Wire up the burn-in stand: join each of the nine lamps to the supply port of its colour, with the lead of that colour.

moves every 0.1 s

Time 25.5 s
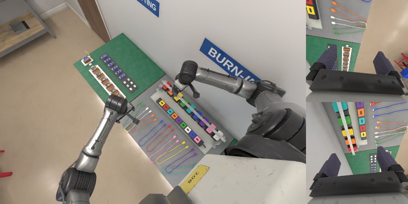C570 R539676334500600500425500434094e615627302 L459684297500600500425500433094e431636220 E458570

hold
E510500
E534499
E568498
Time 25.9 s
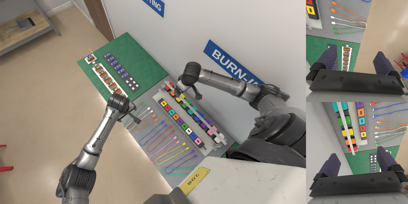C570 R546676331500600500421500439094e619627294 L463684299500600500421500438094e430636224 E462570

E601496
E620496
E622496
E606496
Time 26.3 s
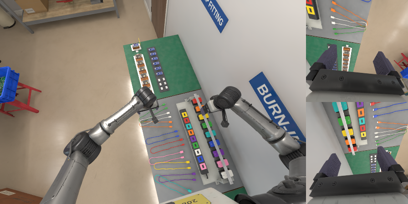C569 R583676299500600500402500481094e632627233 L495684308500600500402500481094e432636256 E489569

E573497
hold
hold
hold
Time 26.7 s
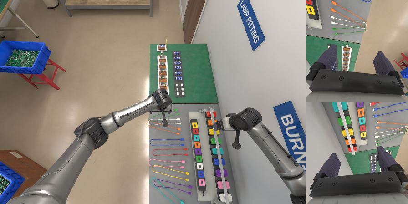C568 R594677282500600500400500500094e629627208 L509684308500600500400500500094e437637268 E500569

hold
hold
hold
L489502483500500500460
L477505465500500500460
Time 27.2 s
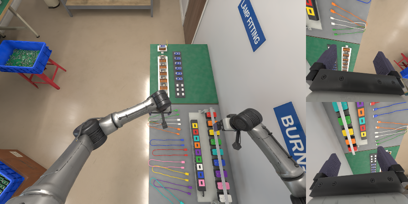C568 R594676282500600500400500500094e629628207 L507685303500600500400500500094e435637268 E500569

L466509449500500500460
L463508443500500500460
L461508439500500500460
L460509439499500500464e452507464
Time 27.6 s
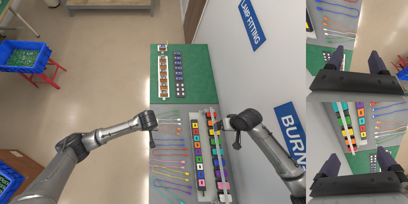C568 R594677281500600500400500500094e629627208 L491688280500600501400500500060e417644254 E500569

L460509439e453503464
L460509440e454500462
L461509439e456497459
L461509439e457492458
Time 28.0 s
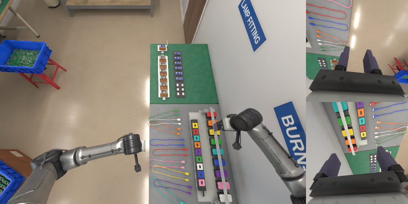C568 R594677281500600500400500500094e629628208 L475692255500600500400500500037e398644238 E500569

L461508440e458488458
L460508440e459485458
L460508440e461481459
L461509439e463476460
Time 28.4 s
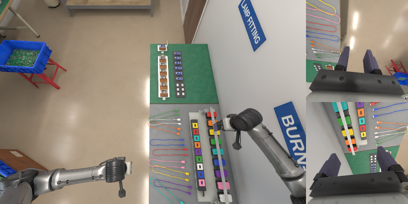C568 R594676281500600500400500500094e629627208 L459695231500600500400500500037e381638221 E500569

L461509439e465473462
L462508441e468471465
L465507447e473472470
L471506456e480476477
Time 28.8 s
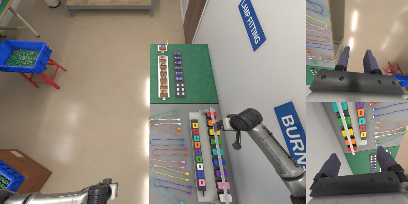C568 R594677281500600500400500500094e629627208 L444698208500600500400500500037e368627207 E500569

L483504474
hold
L500500500
hold
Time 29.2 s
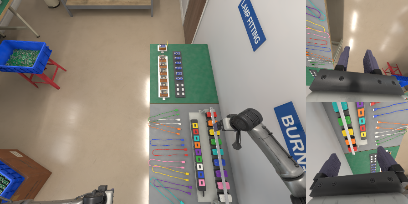C568 R594676281500600500400500500094e629627208 L441698203500600500400500500037e365623203 E500569

hold
R497503497
R490510491499499500500
R480520481498498499500e486515487
R469528471498497499500e477523479
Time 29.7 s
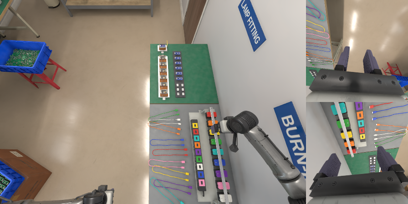C568 R590680278501600499400501499094e626630205 L441699203500600500400500500037e365623203 E500569

R458533460498496499500e470528470
R450534452499496499500e464529464
R443531447499497500500e458527457
R438524443500498500500e452524452
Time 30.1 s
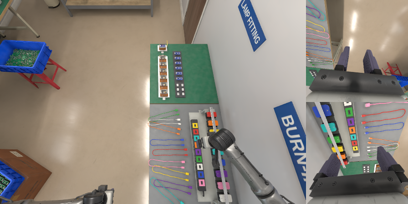C568 R570694259502600497400501494094e612642191 L441699203500600500400500500037e365623203 E500569

R437515444e449518450
R439506446501501501500e447512449
R444498452501502502500e448505451
R451492459502503501500e452500455
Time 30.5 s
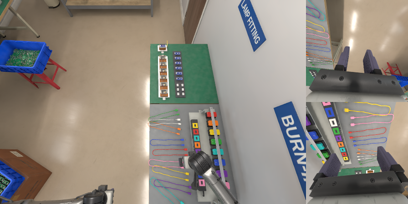C568 R546697237500600498400500494094e591647171 L441699203500600500400500500037e365623203 E500569

R460489468502504500500e458497463
R469489476501504500500e465495471
R480491484500503501500e475495480
R489494492e486496489
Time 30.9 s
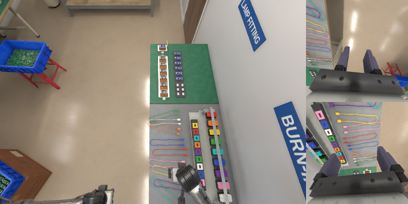C568 R532693227500600500400500499094e576645158 L441699203500600500400500500037e365623203 E500569

R496498497e495499496
hold
hold
hold
L500501500
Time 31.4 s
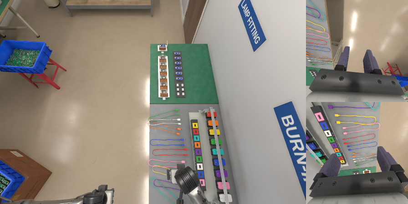C568 R531693226500600500400500500094e575645157 L441699203500600500400500500037e365623203 E500569

R500504500e500504500 L500504500e500504500
R500510500e500510500 L500510500e500510500
R500516500e500517499 L500516500e500517500
R500522500e500521500 L500522500e500522500
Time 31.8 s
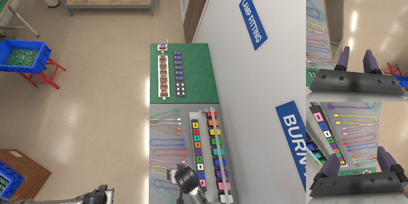C568 R531693226500600500400500500094e575645157 L441699203500600500400500500037e365623203 E500569

R500527500e500523500 L500527500e501525500
R500527500e501523500 L500526500e501524500
R500525500e500522500 L500525500e501524500
R500523500e500522500 L500523500e501523500
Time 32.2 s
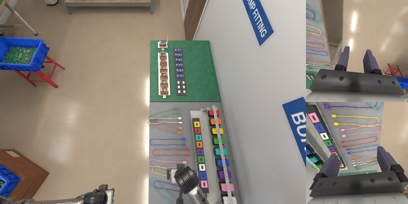C568 R531694226500600500400500500094e575645157 L441700203500600500400500500037e365623203 E500569

R500522500e500522500 L500522500e500522500
R500522500e500522500 L500522500e500522500
R500522500e500522500 L500522500e500522500
R500521500e500522500 L500521500e500522500
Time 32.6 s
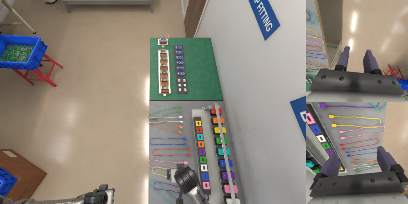C568 R531694226500600500400500500094e575645157 L441701203500600500400500500037e365624203 E500569

R500520500e500522500 L500520500e500522500
R500521500e500522500 L500521500e500522500
R500522500e500521500 L500522500e500522500
R500522500e500521500 L500522500e500521500
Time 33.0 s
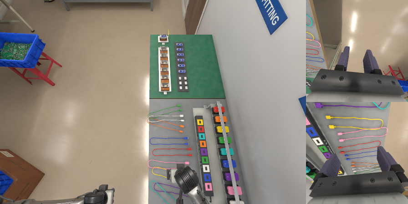C568 R531694226500600500400500500094e575645157 L441700203500600500400500500037e365624203 E500569

R500520500e500521499 L500520500e500521500
R500515500e500521499 L500516500e498520500
R500509500e500516499 L500509500e498514500
R500503500e500507500
